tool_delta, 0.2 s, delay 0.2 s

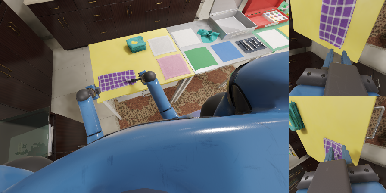R -31 715 488, -25 81 52, 39 58 -72, 28. L -361 720 380, -9 81 57, 28 57 -77, 28. Base. Camera 1625, 0 91 42, 100 0 0

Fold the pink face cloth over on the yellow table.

R500500500 L500500500 B501491498
